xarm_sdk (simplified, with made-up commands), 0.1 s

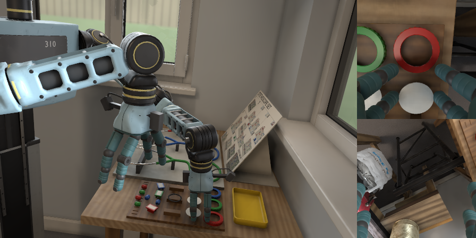R 535 -69 244, 0 0 -100, 0 100 0, 112, tips 19 -66 131, 19 66 131, -19 66 131, -19 -66 131. L 570 185 21, 9 5 -99, 47 -88 0, 40, tips 19 28 131, 19 -28 131, -19 -29 131, -19 29 131. Base. Camera 868 -474 522, -49 81 -31, 83 54 9
right.set_servo_cartesian([534.8, -69.4, 244.0, -179.9, -0.1, -180.0])
right.set_gripper_position(850)
right.move_thumb(18.6, -65.8, 131.2)
right.move_index(18.6, 65.7, 131.2)
right.move_middle(-18.6, 65.7, 131.2)
right.move_ring(-18.6, -65.7, 131.2)
left.set_servo_cartesian([570.4, 184.7, 21.0, -180.0, -6.2, 28.0])
left.set_gripper_position(304)
left.move_thumb(18.6, 28.3, 130.9)
left.move_index(18.6, -27.9, 131.0)
left.move_middle(-18.6, -28.9, 130.8)
left.move_ring(-18.6, 28.5, 131.4)
base.move(0.0, 0.0, 0.0)

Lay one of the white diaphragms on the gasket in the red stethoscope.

left.set_servo_cartesian([570.5, 183.9, 28.1, -179.9, -6.1, 28.0])
left.set_gripper_position(306)
left.move_thumb(18.6, 28.3, 131.3)
left.move_index(18.6, -28.2, 131.1)
left.move_middle(-18.6, -26.8, 130.3)
left.move_ring(-18.6, 27.7, 131.1)
base.move(0.1, -0.1, 0.0)
